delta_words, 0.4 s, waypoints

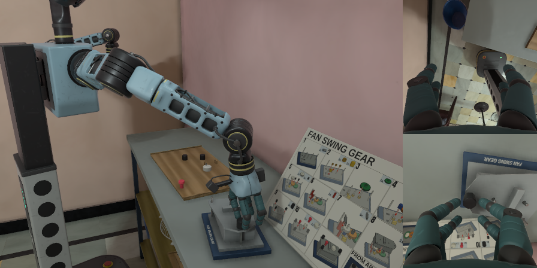R 110 456 715, 13 99 4, -27 0 96, 30, tips 19 -23 131, 19 23 131, -19 23 131, -19 -23 131. L -429 257 1628, 0 100 0, 57 0 -82, 112, tips 19 66 131, 19 -66 131, -19 -66 131, -19 66 131. Base. Camera 555, 0 31 95, 100 1 0

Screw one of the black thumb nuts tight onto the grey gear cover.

R right 0 cw 1 close 11t500503500i500492500m500492500r500508500 L right 0 B500500500
